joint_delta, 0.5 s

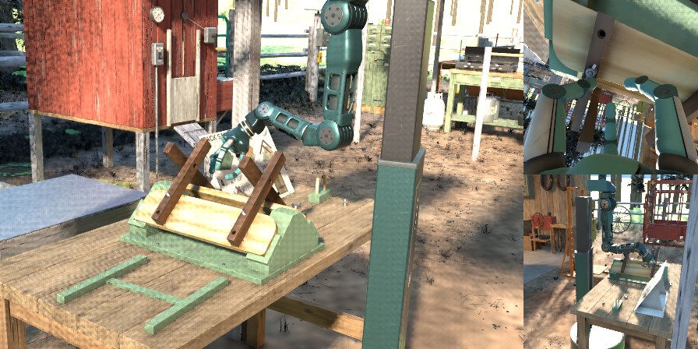R joints 20 -5 109 36 -65 -163, 436 41 172, 17 69 -70, -92 36 13, 47, tips 0 -33 153, 28 16 152, -27 16 152. Torso joints 799. Base. Camera -316 1778 641, 32 -91 -25, -94 -34 4

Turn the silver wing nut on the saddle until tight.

R460534445481537524499t500500500i500500500m500500500 B500500500
